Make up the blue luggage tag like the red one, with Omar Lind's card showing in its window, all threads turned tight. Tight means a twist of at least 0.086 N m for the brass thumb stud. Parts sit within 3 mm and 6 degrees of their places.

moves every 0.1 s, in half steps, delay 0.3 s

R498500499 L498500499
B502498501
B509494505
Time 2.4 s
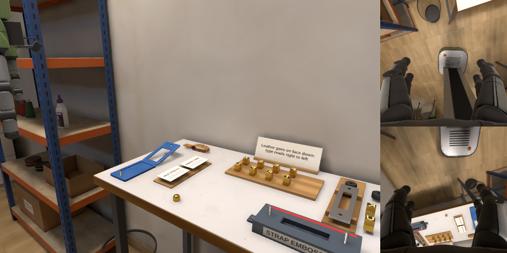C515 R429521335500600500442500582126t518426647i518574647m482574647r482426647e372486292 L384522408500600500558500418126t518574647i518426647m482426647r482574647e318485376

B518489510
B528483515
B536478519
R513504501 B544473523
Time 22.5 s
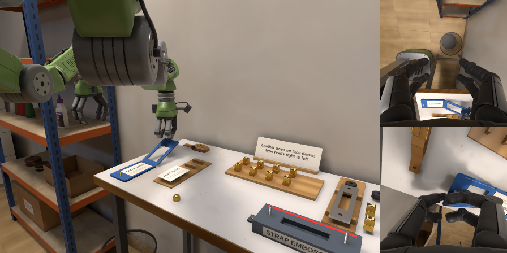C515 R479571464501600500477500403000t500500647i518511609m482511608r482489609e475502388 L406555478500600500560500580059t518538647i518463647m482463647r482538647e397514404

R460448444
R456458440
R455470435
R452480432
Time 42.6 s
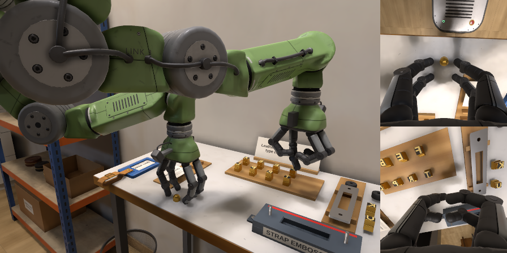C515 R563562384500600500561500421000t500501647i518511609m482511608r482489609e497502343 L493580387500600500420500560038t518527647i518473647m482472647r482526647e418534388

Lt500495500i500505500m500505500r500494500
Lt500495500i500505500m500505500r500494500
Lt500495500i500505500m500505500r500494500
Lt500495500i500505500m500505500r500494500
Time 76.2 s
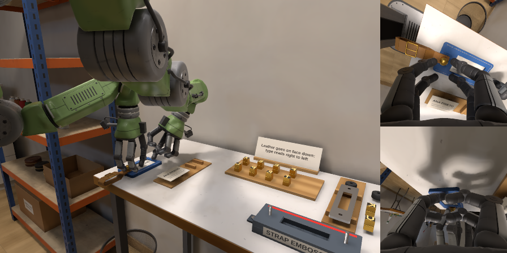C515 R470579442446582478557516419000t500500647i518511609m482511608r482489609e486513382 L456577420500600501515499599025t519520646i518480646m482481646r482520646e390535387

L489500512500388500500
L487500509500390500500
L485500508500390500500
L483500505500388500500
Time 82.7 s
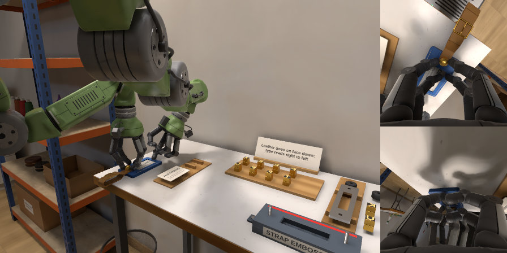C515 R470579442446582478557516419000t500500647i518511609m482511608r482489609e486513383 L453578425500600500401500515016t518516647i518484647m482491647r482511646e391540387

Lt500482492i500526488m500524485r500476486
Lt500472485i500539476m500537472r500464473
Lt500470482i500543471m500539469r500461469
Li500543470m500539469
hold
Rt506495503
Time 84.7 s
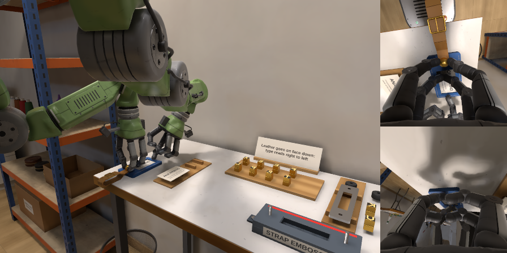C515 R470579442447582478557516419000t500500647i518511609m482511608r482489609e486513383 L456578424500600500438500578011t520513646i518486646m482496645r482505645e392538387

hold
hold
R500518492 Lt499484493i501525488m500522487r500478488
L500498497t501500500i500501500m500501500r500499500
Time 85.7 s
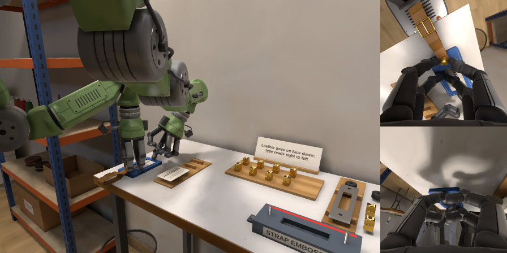C515 R470579442446582478557516419000t500500647i518511609m482511608r482489609e486513382 L456577423500600500457500590016t520516646i518484647m482493646r482508646e392538387

R491412481t498502498 L473444419t499517501i500484500m500477501r500522501
R486400475t496503497 L469448406t499513501m500482501r500517501
R486402475t496503497 L471454411t500506500r500510500
R487414480t496501498 L476460422t500501500m500495500r500505500
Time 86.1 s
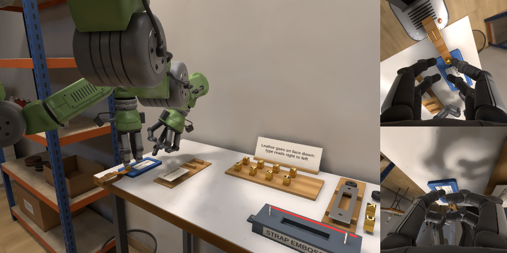C515 R470574440447582478557515419000t507497650i518511609m482511608r482489609e485513379 L455571419500600500457500590027t519522646i518479647m482487646r482514646e389534386

R492438485 L482472444
R496460490 L488482463t500499500
R497480494 L495492480
L498498491
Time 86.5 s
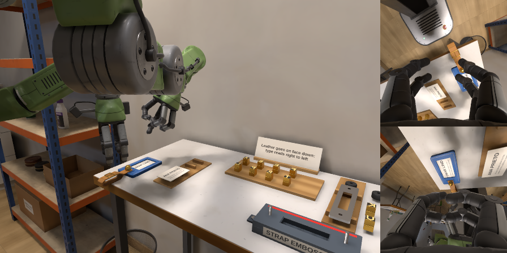C515 R467552435448582479557515419000t502500647i518511609m482511608r482489609e483504374 L449559399500600501457499590055t519536647i518465647m482466647r482534647e378525386

L499500496
Re500484500
hold
hold
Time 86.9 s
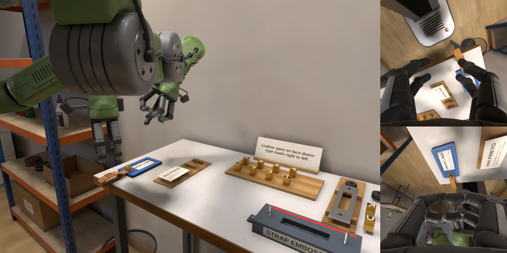C515 R467546434447582478557515419000t501500647i518511609m482511608r482489609e483500373 L447557395500600500457500590054t519535647i518465647m482465647r482535647e376522387

R500500497
hold
hold
hold
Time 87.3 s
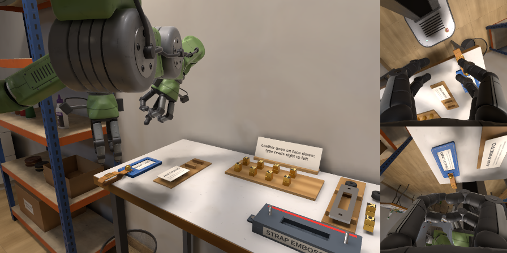C515 R467547434447582478557515419000t501500647i518511609m482511608r482489609e483498373 L447557394500600500457500590054t519535647i518465647m482465647r482535647e376522387

L497500497
hold
hold
hold
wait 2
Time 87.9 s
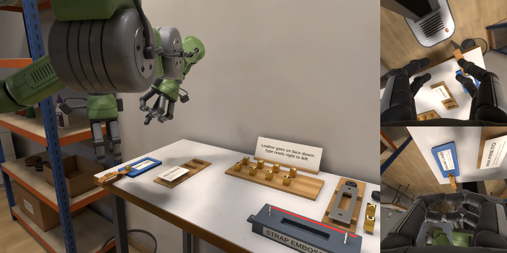C515 R467546434447582478557515419000t501500647i518511609m482511608r482489609e483498373 L447557394500600500457500590054t519535647i518465647m482465647r482535647e375522387

hold
hold
hold
hold
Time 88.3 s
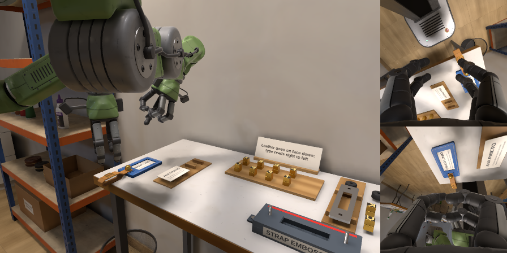C515 R467547434447582478557515419000t501500647i518511609m482511608r482489609e483498373 L447557394500600500457500590054t519535647i518465647m482465647r482535647e375522387

hold
hold
hold
hold
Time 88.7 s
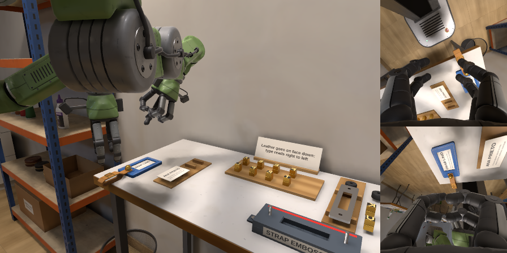C515 R467547434447582478557515419000t501500647i518511609m482511608r482489609e483498373 L447557394500600500457500590054t519535647i518465647m482465647r482535647e375522387

done
